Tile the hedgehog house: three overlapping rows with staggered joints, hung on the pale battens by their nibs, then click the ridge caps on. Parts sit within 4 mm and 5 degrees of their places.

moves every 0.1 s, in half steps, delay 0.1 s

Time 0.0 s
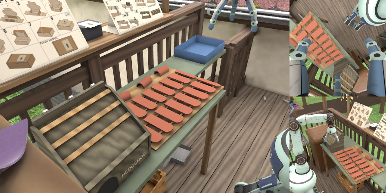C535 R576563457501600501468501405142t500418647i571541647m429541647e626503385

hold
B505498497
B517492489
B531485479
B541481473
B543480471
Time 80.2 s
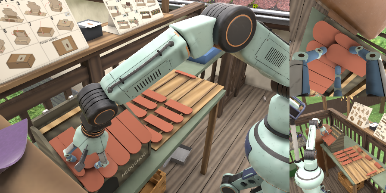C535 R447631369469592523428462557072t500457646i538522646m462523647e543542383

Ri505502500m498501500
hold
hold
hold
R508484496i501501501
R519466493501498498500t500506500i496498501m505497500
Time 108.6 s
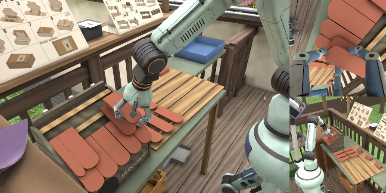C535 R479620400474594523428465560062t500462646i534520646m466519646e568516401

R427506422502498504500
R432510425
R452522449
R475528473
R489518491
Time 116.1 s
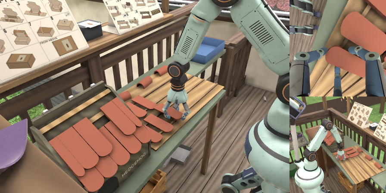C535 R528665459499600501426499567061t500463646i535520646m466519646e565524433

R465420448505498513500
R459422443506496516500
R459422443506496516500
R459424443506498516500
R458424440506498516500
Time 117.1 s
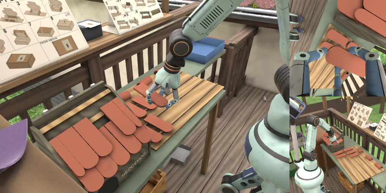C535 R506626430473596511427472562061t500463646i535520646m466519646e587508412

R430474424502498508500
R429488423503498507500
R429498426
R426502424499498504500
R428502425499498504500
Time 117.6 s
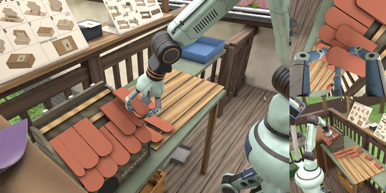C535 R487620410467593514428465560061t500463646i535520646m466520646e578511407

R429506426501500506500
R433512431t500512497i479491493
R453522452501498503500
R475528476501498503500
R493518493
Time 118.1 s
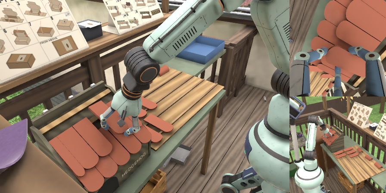C535 R469624391465592515428463559061t500463646i534520646m466519646e564519399

hold
Ri479492493m522493493
hold
R499500502
hold
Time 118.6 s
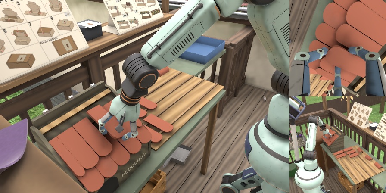C535 R468626390464592514428463559061t500463646i535521646m467520646e562520398

hold
hold
R496508502498500499500
R494516506497500498500
R497512505497500498500i477492493
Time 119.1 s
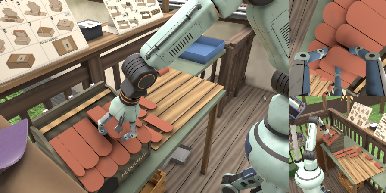C535 R468627391464592513428464559061t500463646i535521646m467520646e561521399

R499506504
R501504503504502498500
R499506502509504494500
R494506501510504492500
R496506499509504494500
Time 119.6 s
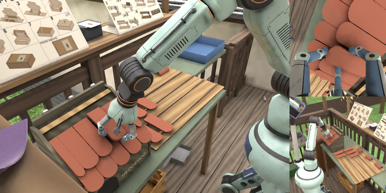C535 R467630392469593518428465560061t500463646i535521646m466520646e558523398

R499506497506504494500
R501506496505502496500t500508499i483494496m516494496
Rt500503500i494498499m506498499
R500502500501500498500t500499500i501500500m499500500
R500502500t500497500i503501500m498501500
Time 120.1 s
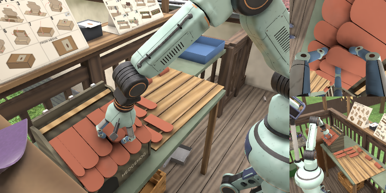C535 R467631391472594522428465560063t500463646i535521646m466521646e556525396

Rt500495500i503502500m496502500
Rt500492500i505503500m493503500
Ri505503500m492504501
Ri503502500m492503501
Ri501500500m493503501
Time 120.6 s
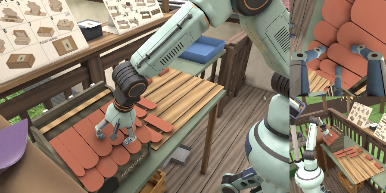C535 R467631391473594522428465560078t500454646i542525646m460523646e556525396

Ri498499500
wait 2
R508484496
R521466495
R542462513497500498500m501500500
R560466540496502495500m503498500
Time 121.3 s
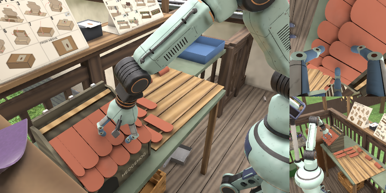C535 R470626391473594521428465560080t500454646i540524646m456525647e558523396

R570476564496502495500m504498500
R574486576494502494500
R575492582494502491500
R574494583494502491500
R567500586496502492500
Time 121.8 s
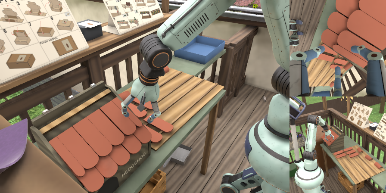C535 R490621409478596517427472562077t500454646i540524646m459523647e574513405

R560510591496502492500
R547522594494502491500
R533534597494502491500
R516546598494500491500
R506556595496500492500
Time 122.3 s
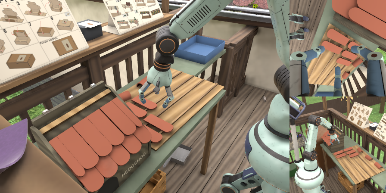C535 R504627435485598511426482565077t500454646i540524646m459523647e580510413

R496562592496502492500
R490564590496502492500
R487564590496502492500
R487564590497502493500
R489566591496502495500
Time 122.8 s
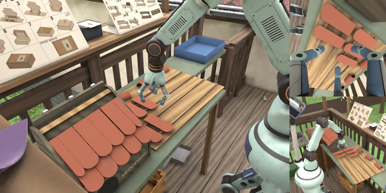C535 R502644460493600506426491567077t500454646i540524646m460523647e566521426

R487566590496500495500
R489564589494500494500
R489562584494502494500
R491550567498502496500
R494534544499500497500
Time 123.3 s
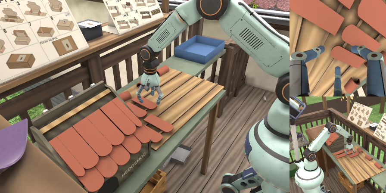C535 R500662483499600500426500568077t500454646i540524646m460523647e554540443

R499516523
hold
hold
hold
hold
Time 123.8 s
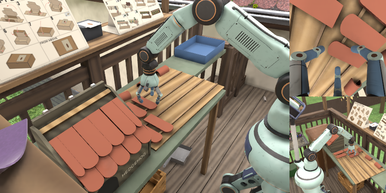C535 R499665488500600500426500568077t500454646i540524646m460523647e552545448

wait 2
R499516502
R499532502
R501538503
R502536501t500506500i495497500m505497499
R502530501t500501500i498498500m502499499
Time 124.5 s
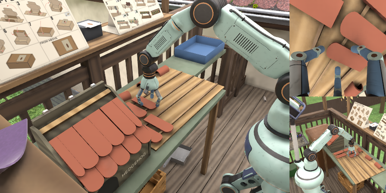C535 R499671488500600500426500568077t500454646i540524646m460523647e550550449

R500524500t500507500i492495499m509495499
R500512500i496497500m504498500
Ri496498500m504498500
Ri494497499m505497499
Rt500509498i486492497m513492497
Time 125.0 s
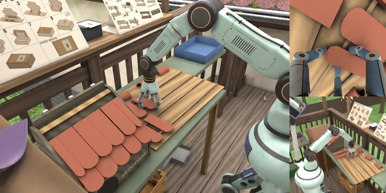C535 R499675488500600500426500568066t500459646i536521647m464521646e549551450

R500498500t500515496i479488493m521488494
R500480500i480489494m520489494
R499458497
R500432486503500502500
R500416468504500505500
R499410448507498507500m520491494
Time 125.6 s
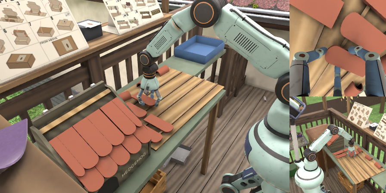C535 R499667487499600501426499568062t500461646i534519646m466519646e551546447

R500414432509498511500
R498416424511498512500
R499416422509498511500
R500418425509498511500
R500418425509498511500
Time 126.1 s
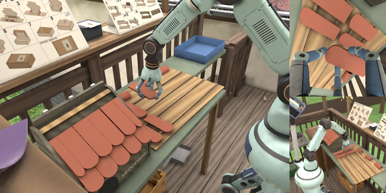C535 R498641467488599510426484565062t500461646i534519646m466519646e566521428

R497418426509498511500
R498418424509498511500
R498418424509498511500
R496420423511498512500i480491494
R489428420509498511500
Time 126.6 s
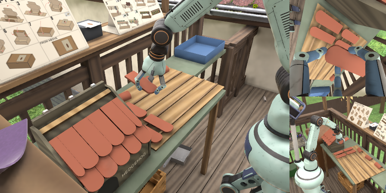C535 R498621449478596519427471562062t500461646i535519646m466519646e580511416

R476436414508498510500
R460454413507498507500
R444472412506498506500
R433490414504498505500
R429504419502498504500
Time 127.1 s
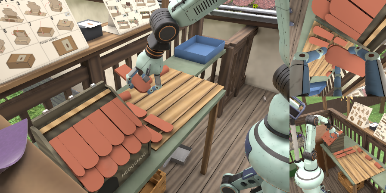C535 R489606426470592526429460558062t500461646i534520646m466519646e585508409

R425512421502498504500
R423514421
R423514421501500503500
R422514419502500504500
R423514421
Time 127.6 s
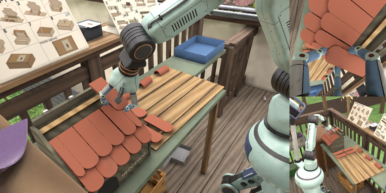C535 R468608404468591528430458557062t500461646i534520646m466519646e567517401

R424514423502498504500
R423514421
R424514420
R425518421501498506500i479491494m520492494
R430522429
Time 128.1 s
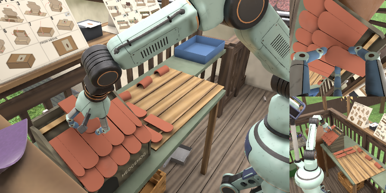C535 R445613380467590529430456556062t500461646i534520646m466519646e545538386

R450528449
R473532472501500503500
R488520492
hold
hold
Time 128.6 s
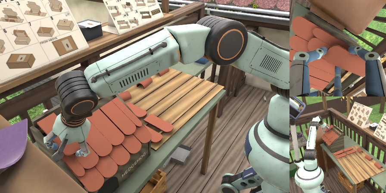C535 R436620371465589530431454555062t500461646i534520646m466519646e539549381

hold
hold
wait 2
R495508504
R490516508499498502500
R489520509i478492493m521492494
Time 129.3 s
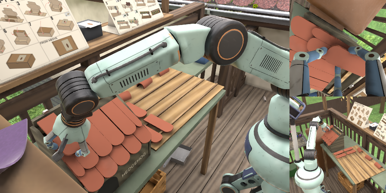C535 R435620371464589530431454555062t500461646i534520646m466519646e538549381

R491518506
R494512498
R497506493t500509498i484493496m516494496
R499502494t500503500i494497499m506498499
Rt500499500i501500500m499500500
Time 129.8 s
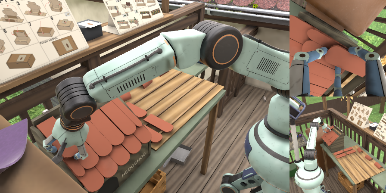C535 R433624372464589529431454555062t500462646i534521646m466520646e537552381

Rt500497500i503501500m498501500
Rt500495500i504502500m496503500
Rt500494500i505503500m495504500
Ri503502500m495504500
Rm498501500
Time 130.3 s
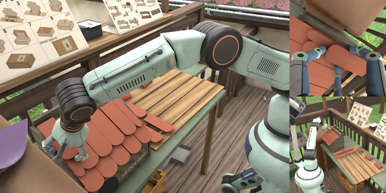C535 R433624372463588529431453555074t500455646i539523647m461523646e537552381

hold
hold
R507484493
R517468492
R538462511497500498500
R555466537496500495500
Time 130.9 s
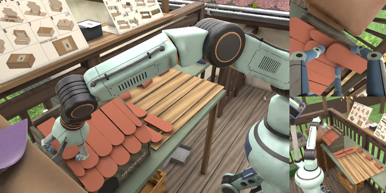C535 R435621371463588529431453555077t500454646i540523647m460523646e538549381

R564476560496500495500
R567488572494502494500
R570494578494502491500
R570496578494502491500
R571496581496502492500
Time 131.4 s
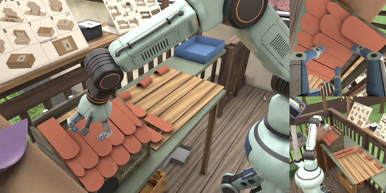C535 R452616386468591525429459557077t500454646i540523647m460523646e551530392

R570494578496502492500
R570494578496502492500
R570494578494502491500
R569496580494502491500
R567496579496502492500
